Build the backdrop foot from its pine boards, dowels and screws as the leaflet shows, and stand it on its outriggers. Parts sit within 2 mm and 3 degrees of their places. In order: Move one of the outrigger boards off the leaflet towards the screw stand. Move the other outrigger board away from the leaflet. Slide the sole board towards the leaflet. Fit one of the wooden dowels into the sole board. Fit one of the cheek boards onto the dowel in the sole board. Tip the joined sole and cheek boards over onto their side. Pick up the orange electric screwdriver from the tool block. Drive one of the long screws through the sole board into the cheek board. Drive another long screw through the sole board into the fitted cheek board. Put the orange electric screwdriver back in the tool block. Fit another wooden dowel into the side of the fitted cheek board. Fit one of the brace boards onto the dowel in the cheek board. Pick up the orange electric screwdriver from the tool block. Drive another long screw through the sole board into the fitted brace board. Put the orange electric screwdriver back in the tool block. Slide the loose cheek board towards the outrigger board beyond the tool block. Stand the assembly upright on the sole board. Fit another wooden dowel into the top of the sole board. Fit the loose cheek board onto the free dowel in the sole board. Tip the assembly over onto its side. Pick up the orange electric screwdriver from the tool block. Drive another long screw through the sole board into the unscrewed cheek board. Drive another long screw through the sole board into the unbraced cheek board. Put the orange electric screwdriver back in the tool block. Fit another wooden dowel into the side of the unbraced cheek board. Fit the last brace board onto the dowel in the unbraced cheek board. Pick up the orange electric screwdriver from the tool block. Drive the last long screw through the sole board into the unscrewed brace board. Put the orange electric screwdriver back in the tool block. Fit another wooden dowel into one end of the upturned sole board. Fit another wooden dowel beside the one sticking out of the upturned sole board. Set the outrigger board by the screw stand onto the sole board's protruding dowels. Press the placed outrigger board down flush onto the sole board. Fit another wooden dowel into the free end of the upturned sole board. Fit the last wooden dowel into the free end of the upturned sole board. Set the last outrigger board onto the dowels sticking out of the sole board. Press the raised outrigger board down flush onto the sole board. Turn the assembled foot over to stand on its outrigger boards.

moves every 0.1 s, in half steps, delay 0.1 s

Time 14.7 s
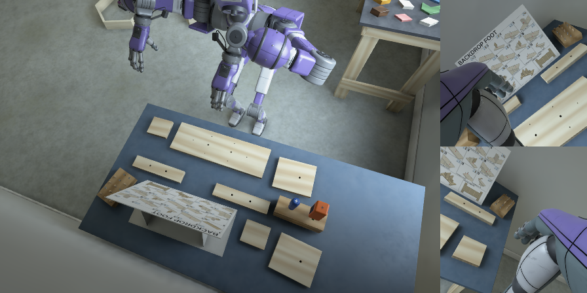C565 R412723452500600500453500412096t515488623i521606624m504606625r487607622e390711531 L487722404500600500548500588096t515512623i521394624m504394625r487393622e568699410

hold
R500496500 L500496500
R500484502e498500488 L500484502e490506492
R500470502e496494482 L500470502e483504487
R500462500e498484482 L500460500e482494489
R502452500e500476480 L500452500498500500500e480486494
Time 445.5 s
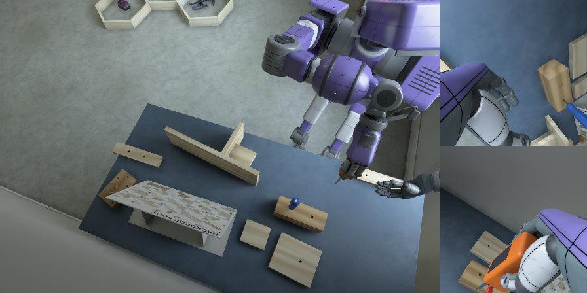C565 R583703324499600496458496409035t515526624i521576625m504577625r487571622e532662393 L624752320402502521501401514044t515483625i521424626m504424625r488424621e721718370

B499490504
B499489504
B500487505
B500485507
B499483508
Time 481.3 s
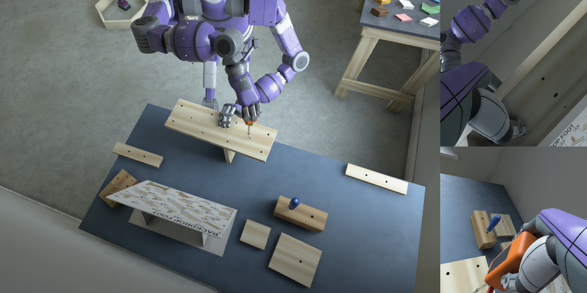C565 R511702375502600498538498407035t514526624i521576625m504577625r487573622e432669428 L485758391463499407525596489012t517468625i521439626m504443625r488447620e568762474

E614465
E615465
E599470
E567479
hold
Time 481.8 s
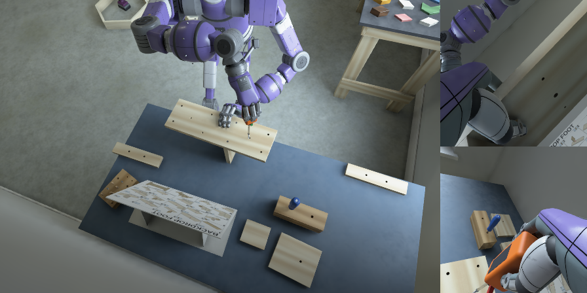C565 R511702375502600498538498407035t514526624i521576625m504577625r487573622e432669428 L485758391463499407525596489012t517468625i521439626m504443625r488446620e568762474

hold
hold
hold
hold
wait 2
R501498504
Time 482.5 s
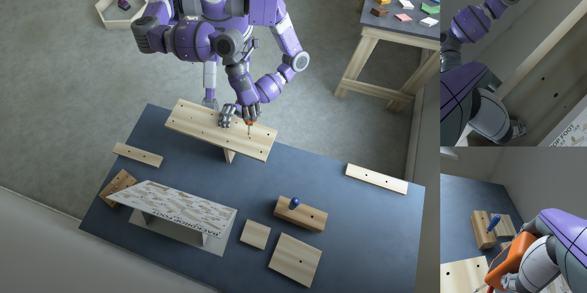C565 R511702375502600498538498407035t514526624i521576625m504577625r487573622e432669428 L485758391463499407525596489012t517468625i521439626m504443625r488446620e568762474

R503498507
R505498507
R505498507
R503498507
hold
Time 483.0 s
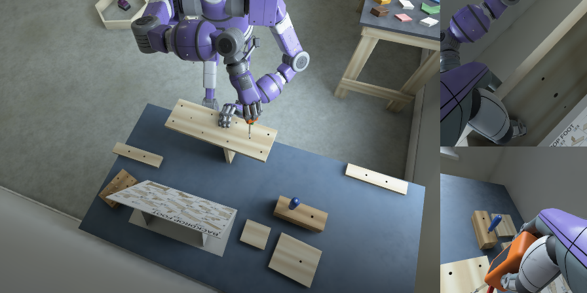C565 R512702376502600498538497407035t514526624i521576625m504577625r487573622e433669428 L485758391463499407525596489012t517468625i521439626m504443625r488446620e568762474

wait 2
R500498502
R500502502
R500506500
R500508500
R502506502
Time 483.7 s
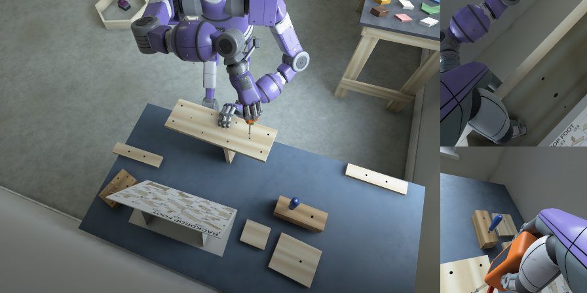C565 R512703376502600498537498407035t514526624i521576625m504577625r487573622e432669428 L485758391463499407525596489012t517468625i521439626m504443625r488446620e568762474

R502502502
hold
hold
R500502500
R500506502
R498512502
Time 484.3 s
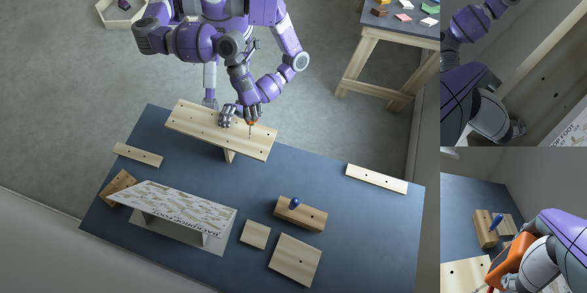C565 R512705376502600498537498407035t514526624i521576625m504577625r487573622e432671428 L485758391463499407525596489012t517468625i521439626m504443625r488446620e568762474

R496514501
R496518501500500498500 L498498502498498500500
R496516501501500496500 L495498503498494500500
R494516501501500496500 L493498505500492500500
R492516500501498496500e484508499 L493498505500490500500t499448465r501505498
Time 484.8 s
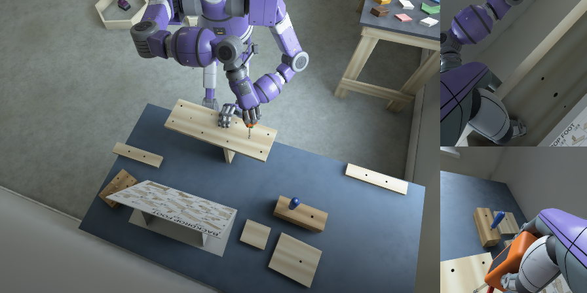C565 R511709376503600498537497407035t514526624i521576625m504577625r487573622e430673427 L485758391464499407525596489012t517468625i521439626m504443625r488447620e567763475

R494518501e488506500 L491500504498492498500
R494520501500500500500 L491500504498494498500
R498520502
Rr499498500
R500522500r499496500
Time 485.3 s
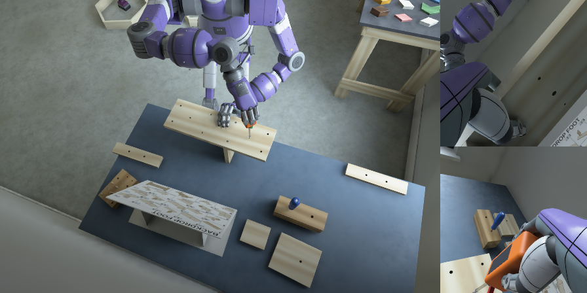C565 R510710376506600497538495408035t513526624i521576625m504577625r487573622e428674427 L484758391471498404525596491012t516468625i521439626m504443625r488447620e564765477

Rr499494500
R498522502r501492499
Rr502492498
R498522502r503493498
R500522500
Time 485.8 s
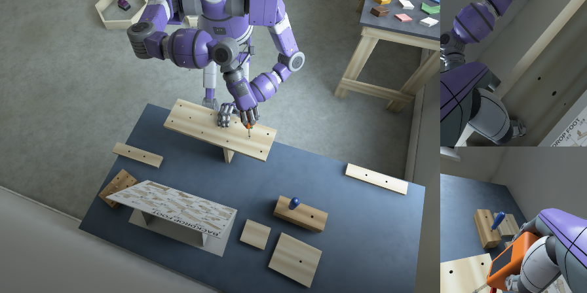C565 R510710376506600497538495408035t508527623i522575625m505578625r486571622e427674427 L484758391471498404525596491012t516468625i521439626m504443625r488447620e564765477

R500522500r501501500
Rr501502499
R498522502
R498522502r502499499
Rt517546475r502496499
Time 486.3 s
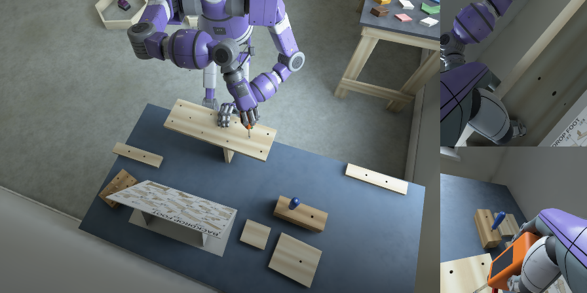C565 R510711376506600497538495408034t505528622i522575625m505579625r487575621e427674427 L484758391471498404525596491012t516468625i521439626m504443625r488447620e564765477

R498522502i498470490r502493499
hold
R500522502
hold
R498522500
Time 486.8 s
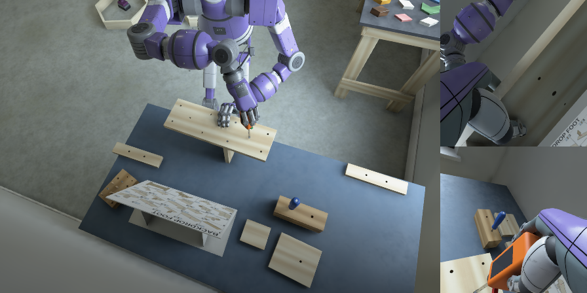C565 R510711376506600497539495408034t505527622i522574625m506579625r487574622e427675427 L484758391471498404525596491012t516468625i521439626m504443625r488447620e564765477

R498522500
hold
hold
R498522502
R498524502 L495500503
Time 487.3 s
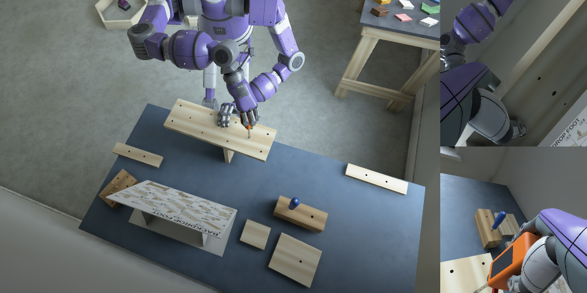C565 R510712376506600497539495408034t505527622i522574625m506579625r487574622e427675427 L484758391471498404525596491012t516468625i521439626m504443625r488447620e564765477

R498526502
R498528500 L493500503
R498528500 Li498533482r500504498
hold
R498528502
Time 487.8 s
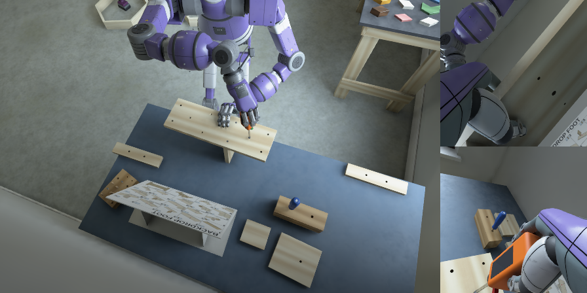C565 R510712376506600497539495408034t505527622i522574625m506579625r487574622e427675427 L484758391471498404525596491012t516468625i521439626m504443625r488447620e564765477

R498528502
hold
R498528500
R498528500
R498528502
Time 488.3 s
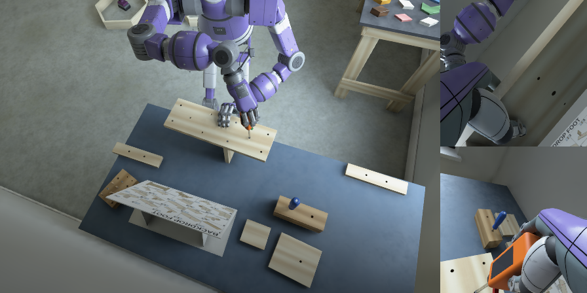C565 R510713376506600497539495408034t504527622i522574625m506579625r487574622e427675427 L484758391471498404525596491012t516468625i521439626m504443625r488447620e564765477

R498528502
R496530501
hold
hold
R498530500
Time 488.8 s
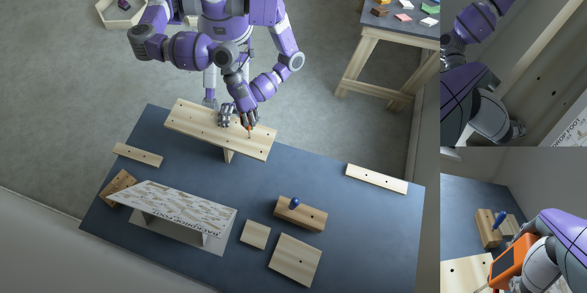C565 R510713376506600497539494408034t503527622i522573625m506579625r487574622e427676427 L484758391471498404525596491012t516468625i521439626m504443625r488447620e564765477

hold
hold
hold
R498528502
hold
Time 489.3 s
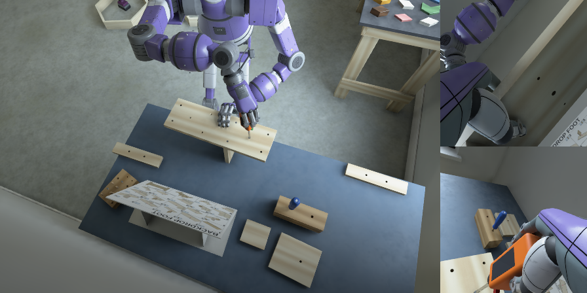C565 R510713376506600497539494408034t502527622i522573624m506579625r487574622e427676426 L484758391471498404525596491012t516468625i521439626m504443625r488447620e564765477

hold
R498528502
R498530502
R498530502
R498532502
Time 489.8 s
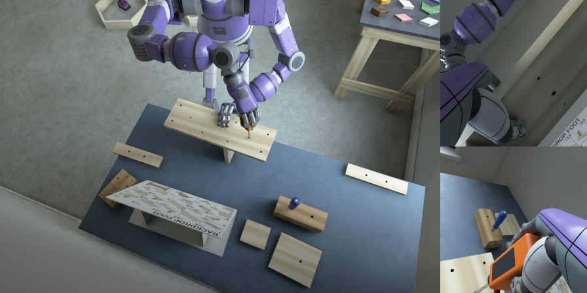C565 R510714376506600496539494408033t501527621i522573624m506579625r487575622e427676426 L484758391471498404525596491012t516468625i521439626m504443625r488447620e564765477

hold
hold
hold
hold
R496530501
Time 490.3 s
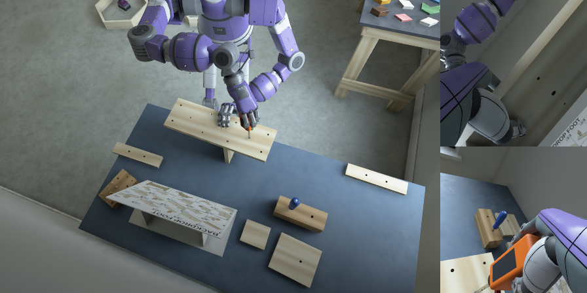C565 R511714376506600496539494408033t499527621i522572624m506579625r487575622e427676426 L484758391471498404525596491012t516468625i521439626m504443625r488447620e564765477

R496532501
R498532502
hold
R497532504
hold
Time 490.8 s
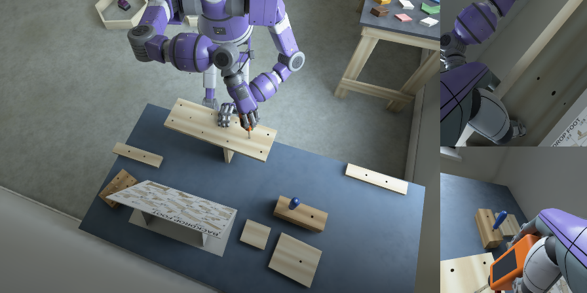C565 R510715376506600496539494408033t499527621i522571624m506579625r487575622e427677426 L484758391471498404525596491012t516468625i521439626m504443625r488447620e564765477

hold
hold
R498532502
R496534501
R496534501
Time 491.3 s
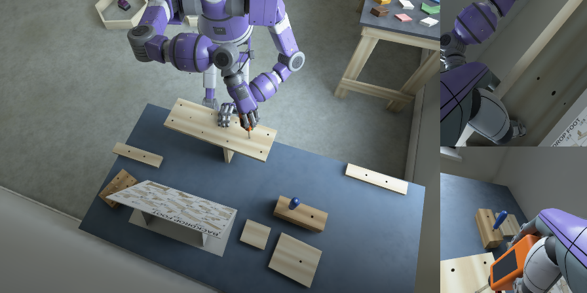C565 R511715376506600496539494408032t498527621i522571624m507579625r488575622e427677426 L484758391471498404525596491012t516468625i521439626m504443625r488447620e564765477

R498536502
hold
hold
hold
R494534501 Lr500503499
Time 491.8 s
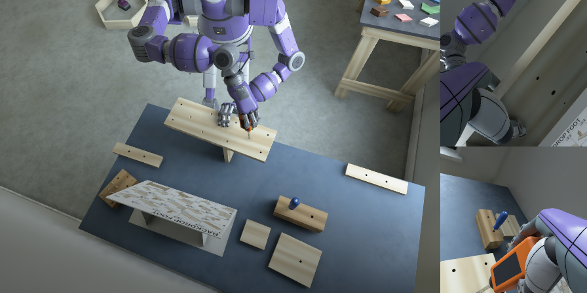C565 R511715376507600495540493409030t492528619i522568623m508578624r488576622e427677426 L484758391471498404525596491012t516468625i520439626m504443625r488447620e564765477

R494532501
R496526501
R496516501 L496500501500504498500
R496504501 L500498498500508498500
R496488501 L505498497499512496500
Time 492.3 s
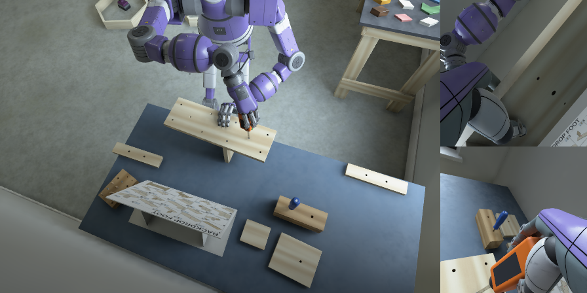C565 R510715376506600496540494408031t495527620i522569624m507578625r488575622e427677426 L484758391469498405524597490012t516468625i521439626m504443625r488447621e565764476

R498472502e507476506 L507496495499512496500
R500462502 L505496497498508498500
R500456502
R498464502r499504501 Li498532483r501507497
R498472502t511549474r499507501
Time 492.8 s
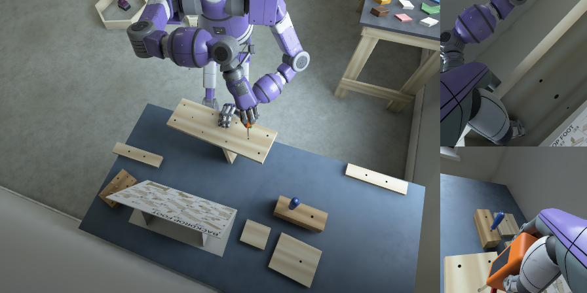C565 R510706376505600498538496408035t511525623i521574625m505577625r487569621e428671428 L485758391462499408525596488012t515468625i521440626m504442625r487444621e568761474

R500484502t510549474r499509501
Rr500509501
Rr502505500
Rr501497500
hold
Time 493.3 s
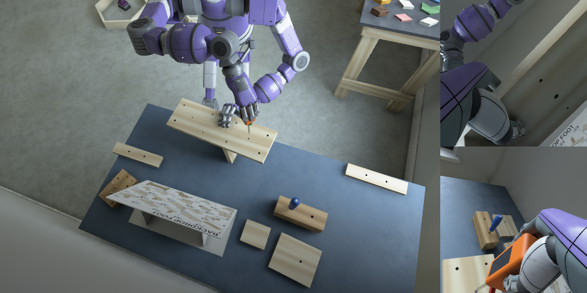C565 R510704376505600498538496408035t510525623i521574625m504577625r487579622e429671428 L485758391462499408525596489012t515468625i521440626m504442625r487445621e568761474

hold
hold
hold
R489490504
R473480505
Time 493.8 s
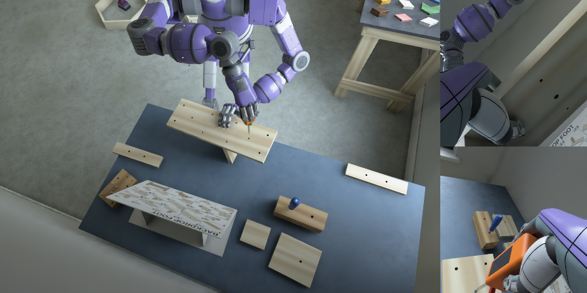C565 R509704376505600498538497408035t510525623i520574625m504577625r487576622e428670428 L485758391462499408525596489012t515468625i521440626m504442625r487445621e568761474

R451466508
R435454509
R422446511e438478522
R418444512e438478526
R418444512e439484526
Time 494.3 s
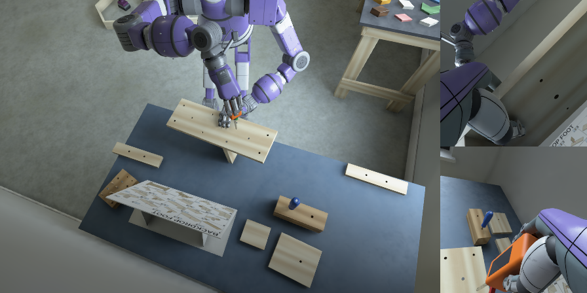C565 R495694378505600498538496408035t510525623i520574625m504577625r487576622e416667431 L485758391462499408525596489012t515468625i521440626m504442625r487445621e568761474

R420444512e443488527
R418444512e447486530
R420448512e453486529
R424446511e459486528
R429448510
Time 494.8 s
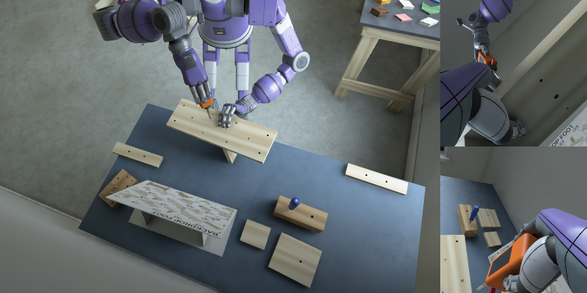C565 R471678381505600498538496408035t510525623i520574625m504577625r487576622e399663440 L485758391462499408525596488012t515468625i521440626m504442625r487445621e568762474

R445462509
R466476505
R483488503
hold
R500498502
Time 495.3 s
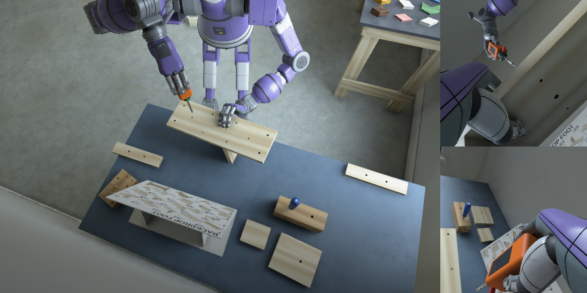C565 R460671382505600498538496408035t510525623i520574625m504577625r487576622e395662443 L485758391462499408525596489012t515468625i521440626m504442625r487445621e568762474

hold
hold
L499490496502500498500
L496480491507498495500
L490470480518498491500
L486466471527496487500
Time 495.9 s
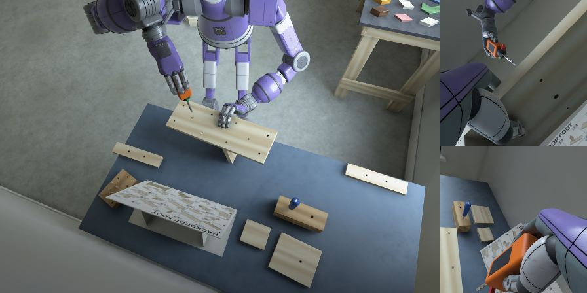C565 R460671382505600498538497408035t510525623i520574625m504577625r487576622e395662443 L484756389463504407527596494012t515468625i521440626m504442625r487445621e569762474

L489472475525498489500
L493482486516500493500
L494488489513498495500e464522527
L495490487513498495500e450526535
L497492487514496493500e454520525
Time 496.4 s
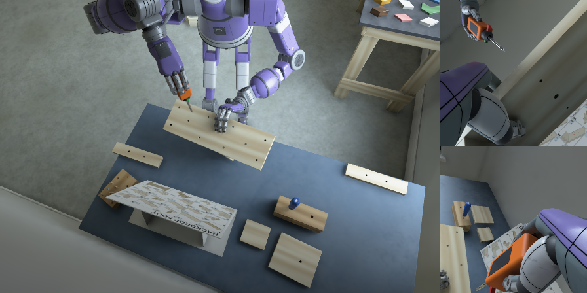C565 R460671382505600498538497408035t510525623i520574625m504577625r487576622e395662443 L482752383466526410534593514012t515468625i521440626m504442625r487445621e560767481

L496488489514498493500e463514513
L490480490513500495500e518488461
L489484485520498492500m501513493r502508497e571454402
L494498480528498485500e574438387
L495504476534496483500e546440395
